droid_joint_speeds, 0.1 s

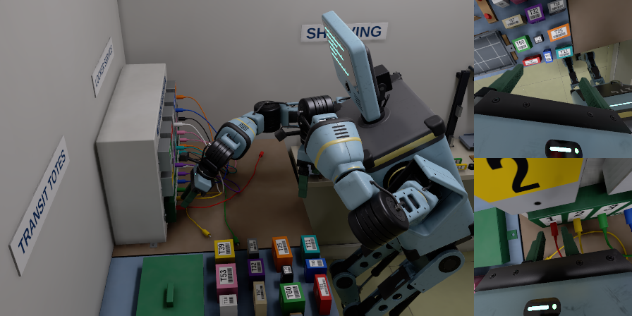R joints 117 9 -87 68 57 -73 62, 705 -20 114, 57 3 -82, 3 -100 -1, 32. L joints 149 49 -76 117 126 -111 49, 356 214 334, 0 -1 -100, -48 -88 1, 110. Torso joints 379. Base. Camera 626 1227 1056, -6 -84 -53, -100 8 -1

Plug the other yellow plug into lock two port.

[-0.01, 0.29, 0.12, 0.39, 0.22, 0.20, -0.66, 0.71, 0.00, 0.00, 0.00, 0.00, 0.00, 0.00, 0.00, 0.00, 0.000, 0.000, 0.000, 0.00]
